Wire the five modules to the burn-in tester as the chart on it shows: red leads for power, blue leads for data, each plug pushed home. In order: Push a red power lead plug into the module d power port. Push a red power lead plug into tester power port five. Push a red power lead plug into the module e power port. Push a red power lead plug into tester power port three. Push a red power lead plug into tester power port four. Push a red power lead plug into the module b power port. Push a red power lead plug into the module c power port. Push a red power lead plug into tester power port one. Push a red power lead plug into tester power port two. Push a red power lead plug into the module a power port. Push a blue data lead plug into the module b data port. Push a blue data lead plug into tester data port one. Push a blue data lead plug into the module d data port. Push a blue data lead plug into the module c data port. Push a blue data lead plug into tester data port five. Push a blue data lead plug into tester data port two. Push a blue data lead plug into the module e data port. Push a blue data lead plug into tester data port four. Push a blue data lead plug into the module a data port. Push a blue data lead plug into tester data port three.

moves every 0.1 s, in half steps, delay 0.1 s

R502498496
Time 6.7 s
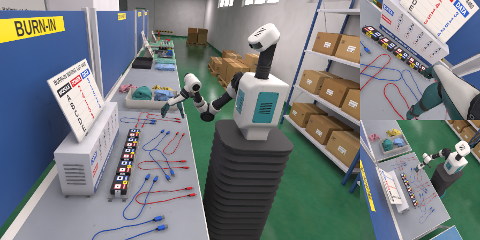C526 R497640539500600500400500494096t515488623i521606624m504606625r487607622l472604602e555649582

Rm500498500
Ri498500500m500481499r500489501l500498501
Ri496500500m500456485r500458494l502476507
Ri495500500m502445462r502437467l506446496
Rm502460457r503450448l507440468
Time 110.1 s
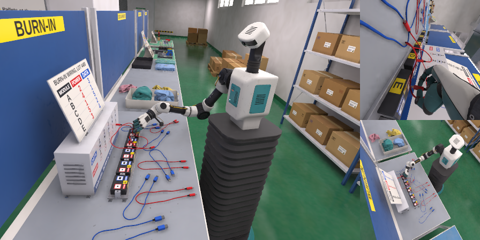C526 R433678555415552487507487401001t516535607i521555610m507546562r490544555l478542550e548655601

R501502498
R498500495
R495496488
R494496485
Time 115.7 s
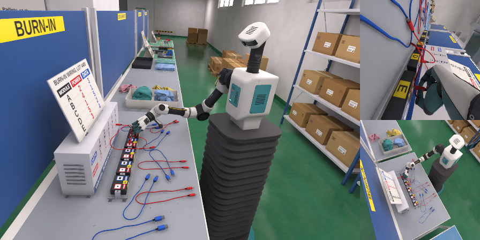C526 R432681553416552487507487401000t515535607i518555609m507546562r490544555l478542551e547656597

R501518498
hold
R503516499
hold
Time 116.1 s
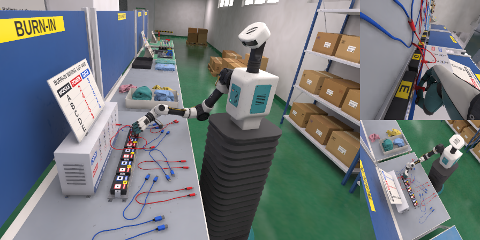C526 R432682553416552487507487401000t515535607i518555609m507546562r490544555l478542551e547656597

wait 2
R503504499
R501500498
R501494498
R501492498
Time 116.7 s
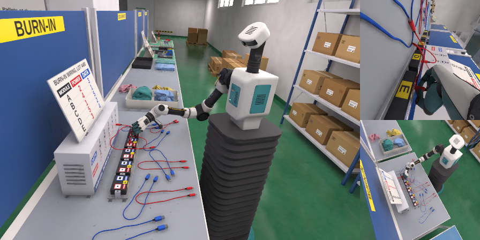C526 R432682553416553487507487401000t515535607i518555609m507546562r490544555l478542551e547656597

R501492498
Rt504519489
hold
hold
Rt501510495i502489494
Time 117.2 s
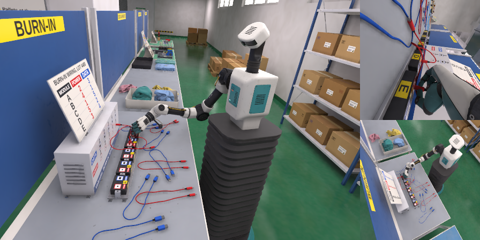C526 R432682553416553487507487401000t516535607i518555609m507546562r490544555l478542551e547656597

R501496498t501500500i500499500
R501498498t500498500i500502500
R503498499t500496500i499504500
R509494500t500491500i499513499m500499503r500499502l500499501
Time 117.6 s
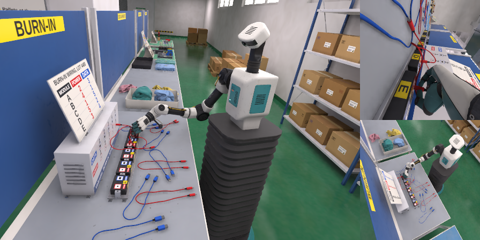C526 R432681553416553487507487401004t516532607i518557610m507546562r490544555l478542551e547656597

R518490501t501490501i499513498m500498507r500497504l501498504
R533486502t501497499i499507498m500498507r500496505l501499503
R547486505i500500499m500499507r500498506l501499505
R561482508t501503499m500500505r500500504l500500503
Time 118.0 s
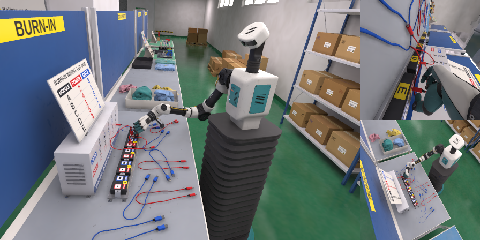C526 R436680553416553487507487401016t517525607i517568608m507543569r490540560l478541554e549656599

R575478509r500500502l500500503
R592474507m500500502r500500502
R600474500501496498500r500500503l501499503
R583490477508484489500t500502499i500497499r500500502l501499501
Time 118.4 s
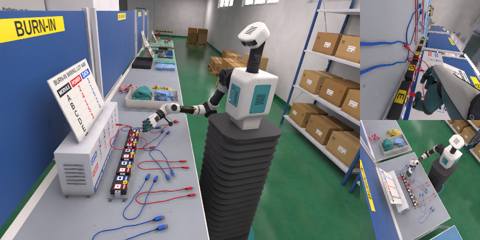C526 R454675555417553487508487401012t517527606i517567608m507543574r490540565l478540558e565653613

R556508451516468475500t500501500i500499500l501499501
R532518433521458466500t500503499i500497499m500500499l500500499
R520516426523454462500t500499500i500500501m500501500r500500501l500500501
R517508427525454463500t500502499i500498499r500501500l500500499
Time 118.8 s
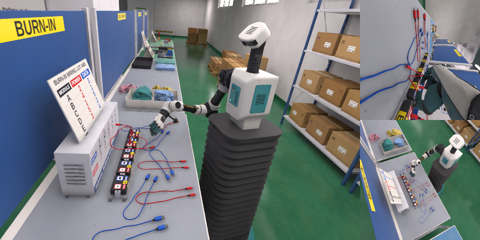C526 R463679545433570476529496404009t517529606i518564607m507543573r490540566l479539559e559657605

R518500430523454462500t500499501i500501501r500500501l500500501
R517496443520458468500
R515494456517466473500
R511500472512478482500
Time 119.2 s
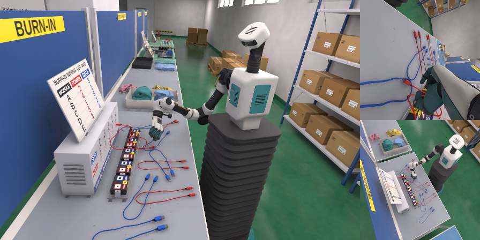C526 R467680534454584472552500414011t517529606i518565608m507544574r490540566l478539560e548659589

R507506483506488489500
R504508493503494495500
hold
hold
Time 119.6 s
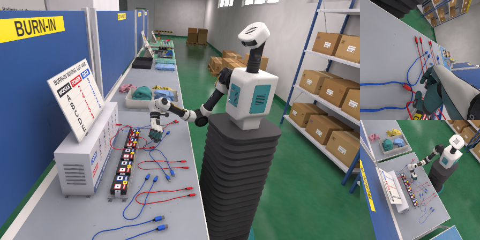C526 R468681532462589473558500419011t517529607i518565608m507544574r490540567l478539560e543659580

hold
R502504496500498500500
R502512496499496502500
R500524496499492502500
R500532496500488500500
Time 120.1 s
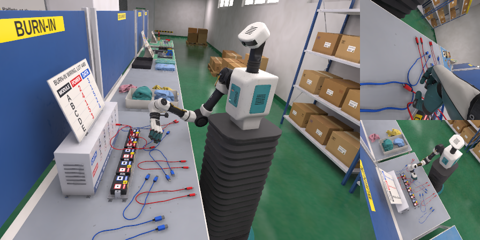C526 R468683531462588472560500420011t517529607i518565608m507544574r490540567l478539560e543659579

R498534495500486500500
R497534496500486500500
R499530497
R501524498
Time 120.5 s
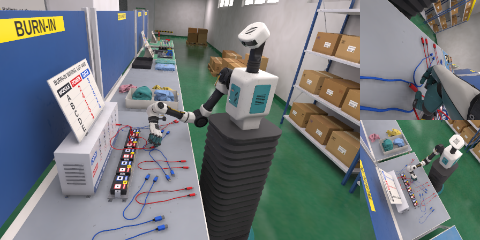C526 R468690531465588468566499425011t517529607i518565608m507544574r490540567l478539560e542658577

R503516499
R503510499
R503508499
R502508496t500505500i500495500
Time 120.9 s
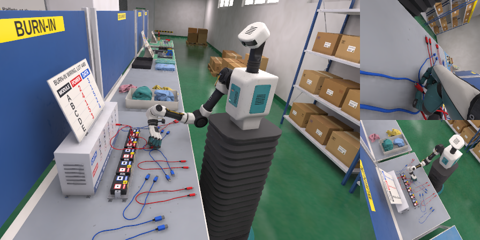C526 R468694531466588468567499426011t517529607i518565608m507544574r490540567l478539560e542659576

R501508498
R500508500
R499508502502500501500t500502500i500501501
hold
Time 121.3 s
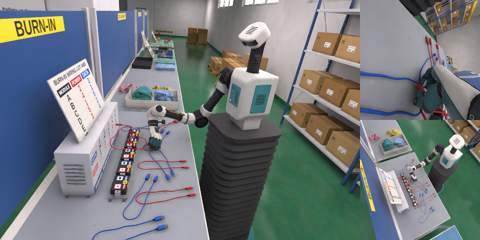C526 R468694530466588467567499426005t517533607i518562607m507544574r490540567l478539560e542659576

Rt500502500
Rt500502500i500501501
Rt500502500
Rt500502500
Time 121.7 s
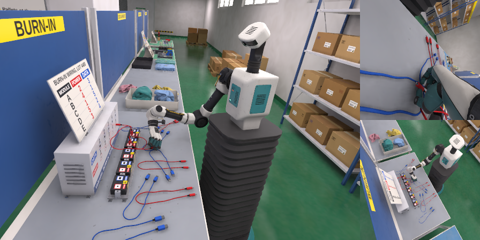C526 R468695530465588467567499426004t517535607i518564607m507544574r490540567l478539560e542659576

Ri500501501
hold
Rt500499500
Rt500501498i500497500m500500499r500500499l501500499
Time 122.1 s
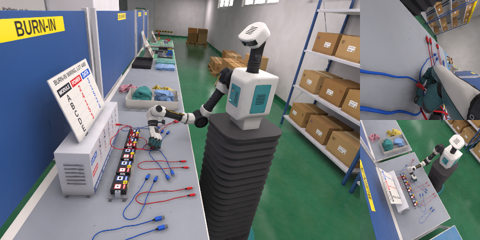C526 R468695530465588468567499426003t517537607i518564606m507544574r490540567l478539560e542659576

Rt501507495i501491497m500500497r500500497l501500497
Rt502514491i503485494
Rt502513492i503486494m500500497r500500497l501500497
R501506503m500500497r500500497l500500498
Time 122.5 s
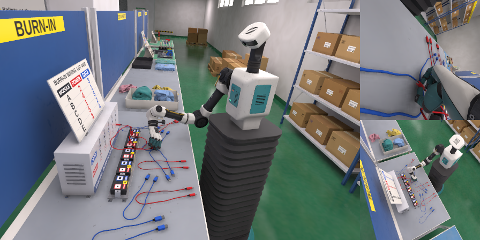C526 R468695530465588468567499426000t518539604i518562605m507544571r490540564l479539558e542659576

Ri502487494m500500497r500500497l500500498
Ri501486494m500500497r500500497l500500498
Rt502511494m500500497r500500497l500501498
Rm500500497l500501498
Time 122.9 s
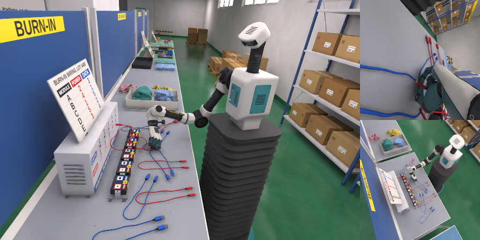C526 R468695530465588468567499426000t518541603i520561605m507544567r490540560l479540555e542659576

Rm500500497r500501498l500501498
hold
Rm500501498r500501498l500501498
hold
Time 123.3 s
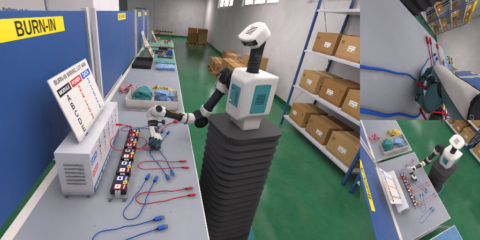C526 R468695530465588468567499426000t518541603i519561606m507544564r490540558l478541552e542659576

R501502503
R501494503r499502499
R501480503
R502464501t502513493i502485493
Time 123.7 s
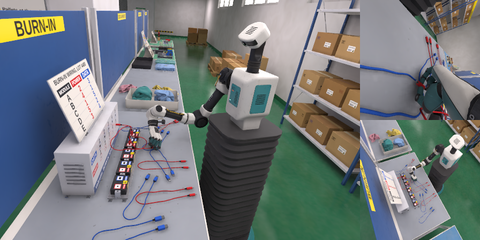C526 R468694530466588468567499426000t518540604i520561606m507545563r490542556l478542551e542659576

R501446498
R500434500
R498424508503508499500
R494420515504518497500
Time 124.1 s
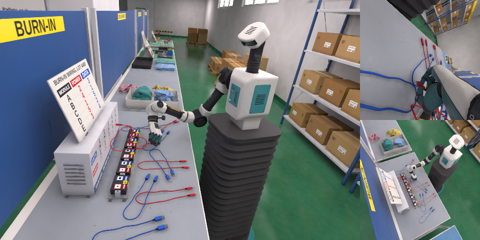C526 R467686531465588468567500426000t518540604i518560607m507545563r490542556l478542551e540658578

R489424519506528497500
R488432521506534497500
R490448518508536498500
R494462515508532498500
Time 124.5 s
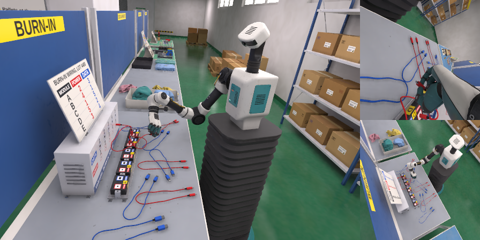C526 R465670535462590479551502414000t518540604i518560607m507545563r490542556l478542551e538656583

R498476508505524498500
R500486504503516499500
R502494501503510499500
hold
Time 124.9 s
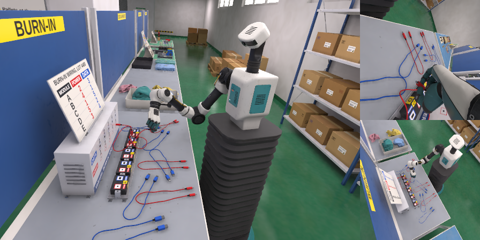C526 R464666537461591488538504408000t518540604i518560607m507545563r490542556l478542551e538656582

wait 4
R504498497
hold
hold
hold
B498502500
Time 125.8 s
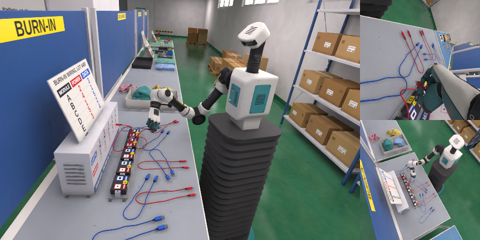C526 R464666538461591489536505407000t518540604i518560607m507545563r490542556l478542551e538656582

B494510500
B487520500
B481530499
B476537499
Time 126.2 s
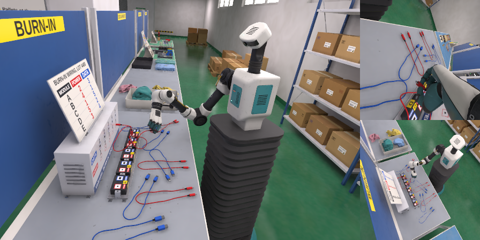C526 R470667533461591489536505407000t518540604i518560607m507545563r490542556l478542551e546656576

B474542499
B473542499
B476538499
B479533499
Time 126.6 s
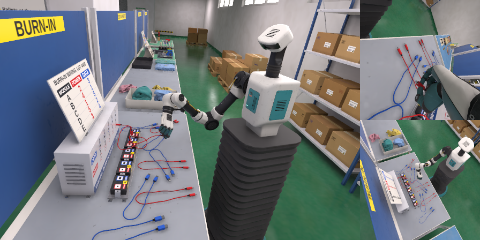C526 R488666519460591490536505407000t518540604i518560607m507545563r490542556l478542551e561656563

B485524499
B492513500
hold
hold
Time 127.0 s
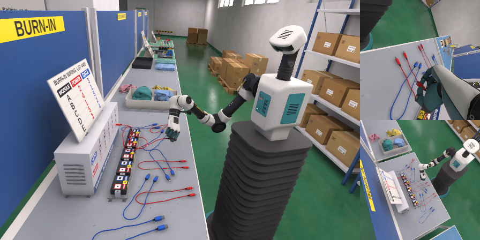C526 R494666514460591490536505407000t518540604i518560607m507545563r490542556l478542551e567656559

hold
hold
hold
hold
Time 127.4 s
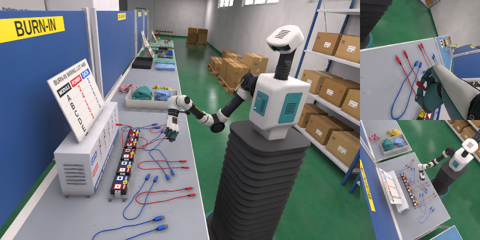C526 R493667515461591490536505407000t518540604i518560607m507545563r490542556l478542551e567656559

hold
hold
hold
R500500500500508500500
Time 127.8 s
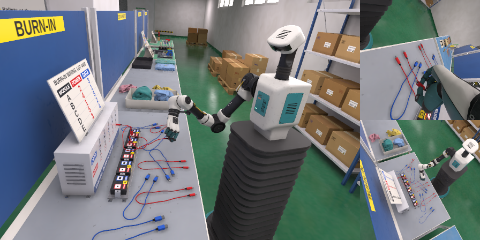C526 R493666515461591490536505407000t518540604i518560607m507545563r490542556l478542551e567656559

R499504502499518502500
R494514511498530504500
R488526521497542505500
R484538534497552505500
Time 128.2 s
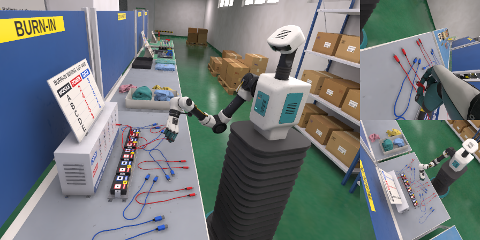C526 R491669516458591495522504403000t518540604i518560607m507545563r490542556l478542551e570657559

R483548543496560507500
R483552548496560507500
R486554547498556508500
R489552537499546506500
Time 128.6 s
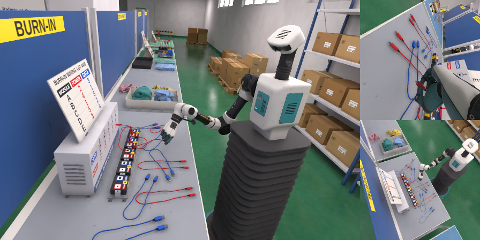C526 R488678526456589509483502401000t518540604i518560607m507545563r490542556l478542551e580661562

R494550528500536504500
R496538516500522504500
R499530506
R502516501
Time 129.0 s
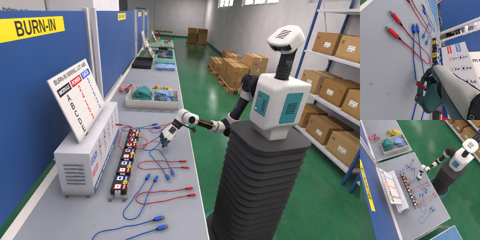C526 R486688531456588518463500407000t518540604i518560607m507545563r490542556l478542551e589663561

hold
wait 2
R501498498
R501502498
R501504498
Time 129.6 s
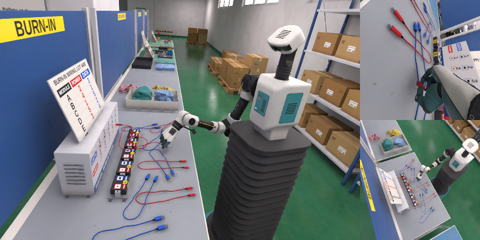C526 R486689532456588518463500407000t518540604i518560607m507545563r490542556l478542551e589664561

R501506498
R501506498
R501506498
R501506498
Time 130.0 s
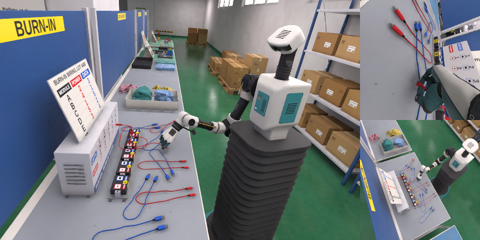C526 R486691532456588518463500407000t518540604i518560607m507545563r490542556l478542551e590664561

R501506498
R501506498
R501504498
R501504498
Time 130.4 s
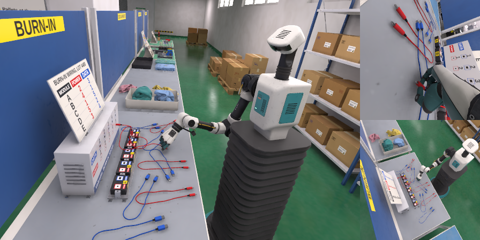C526 R486693532456588518463500407000t518540604i518560607m507545563r490542556l478542551e590664561

R502506496
R502504496
R501502498
hold
